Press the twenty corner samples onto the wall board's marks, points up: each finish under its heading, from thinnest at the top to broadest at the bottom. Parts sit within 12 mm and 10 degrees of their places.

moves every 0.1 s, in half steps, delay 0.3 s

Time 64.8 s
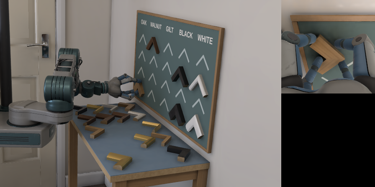C516 R501636755594499535524429434084t500450657i534500654m500553658r467500654e422592698

Rt500506499m500490498
R504500500t500499500m500500501
Rt500498500i502500500m500502500r498500500
R502500499t500496500i505500500m500504500r495500500
R484500493t500489501i518500502m500509500r482500502
R465498484t500488501i521500503m500509500r479500503
R452494483494500513500t500494500i518500502m500503499r482500502
R455494484488500529500t500501499i511500501m500498499r489500501
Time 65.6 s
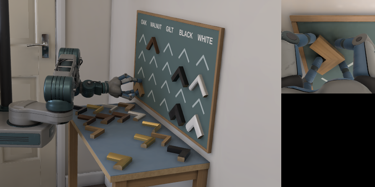C516 R501636755594499535525429434091t500447657i537500654m500556658r464500654e421592697

R462496487484500536500t500504500m500496500r494500501
R470502490483498539500
R479504496483498539500
R482506499485498538500
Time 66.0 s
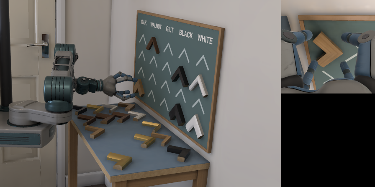C516 R492636752593513536534430438102t500439657i557500657m500561657r444500657e417580690

R485506500485498538500i501500501
R488506498483498539500
R487506499483498539500
R487506499485498538500
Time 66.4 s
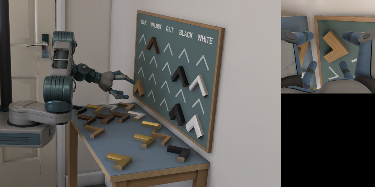C516 R487638751586537534551434445098t500441658i558500657m500559658r441500658e418570683

R485504500485498538500
R486504497485498538500
R484504498485498538500
R483506496485498538500
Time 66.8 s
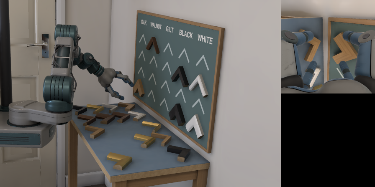C516 R484640750570565529570446453098t500441658i559500658m500559658r441500658e424561675

R481508495485498538500
R481508495485498538500
R479510496483498539500
R480516493483498539500
